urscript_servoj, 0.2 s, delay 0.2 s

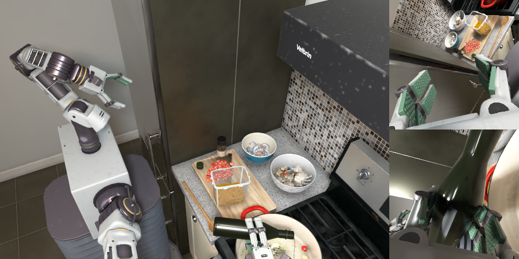R joints 39 111 -61 104 15 78 -20, 426 -439 211, 29 95 -4, -6 -2 -100, 60. L joints 39 135 57 130 -29 79 18, 183 97 488, 75 -12 -65, -54 -67 -50, 82. Torso joints 324. Camera 49 -896 1192, 28 68 -68, 91 -41 -3
servoj([0.6824, 1.9378, -1.0664, 1.8177, 0.2552, 1.3563, -0.3527]) # right
rq_move(119) # right
servoj([0.6793, 2.3637, 0.9867, 2.2666, -0.5087, 1.3788, 0.3072]) # left
rq_move(67) # left
set_torso([0.324])

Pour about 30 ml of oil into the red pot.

servoj([0.6821, 1.9390, -1.0653, 1.8184, 0.2570, 1.3569, -0.3489]) # right
rq_move(140) # right
servoj([0.6798, 2.3629, 0.9866, 2.2671, -0.5087, 1.3792, 0.3074]) # left
